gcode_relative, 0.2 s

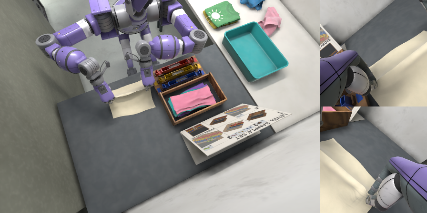R 536 -270 64, 0 0 -100, 98 21 0, 0, tips 15 31 124, 18 45 124, 7 45 63, -10 43 56. L 512 -70 64, -1 -2 -100, -100 5 1, 0, tips 16 -52 121, 15 -65 125, 6 -45 63, -10 -43 56. Base. Camera 918 -153 933, -29 13 -95, 31 95 4

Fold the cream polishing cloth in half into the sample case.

T1 G91 G1 X1.1 Y-0.6 Z20.2 A0.0 B0.0 C-2.5 S0.0
T2 G91 G1 X-0.6 Y-0.2 Z19.5 A-1.5 B0.4 C-0.9 S0.0
